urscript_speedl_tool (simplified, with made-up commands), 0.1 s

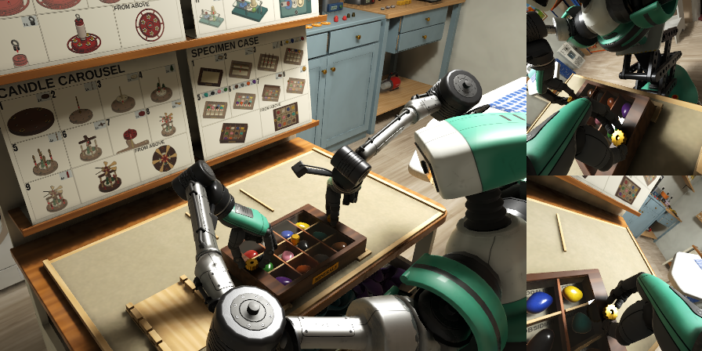R 172 638 911, 0 100 -1, 10 1 100, 25, tips 15 27 124, 24 66 126, 6 67 126, -10 43 56, -22 42 51. L -17 638 748, 1 100 0, -99 1 -16, 25, tips 17 -26 124, 24 -66 125, 6 -65 125, -10 -43 56, -22 -42 51. Base. Camera 709, 0 50 87, 100 -1 0

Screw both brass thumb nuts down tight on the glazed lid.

right: speedl(in_tool([0.000, 0.004, -0.005, -0.01, 0.01, -1.60]), a=5)
right: rq_move(168)
right: set_thumb([-0.002, -0.019, 0.000])
right: set_index([-0.003, 0.012, -0.004])
right: set_middle([0.000, 0.009, -0.003])
right: set_ring([0.002, -0.013, 0.027])
right: set_little([0.007, -0.020, 0.021])
left: speedl(in_tool([0.000, 0.000, 0.000, -0.07, 0.00, -1.58]), a=5)
left: rq_move(175)
left: set_thumb([0.000, 0.000, 0.000])
left: set_index([0.000, 0.000, 0.000])
left: set_middle([0.000, 0.000, 0.000])
left: set_ring([0.000, 0.000, 0.000])
left: set_little([0.000, 0.000, 0.000])
set_base([0.000, 0.000, 0.00])
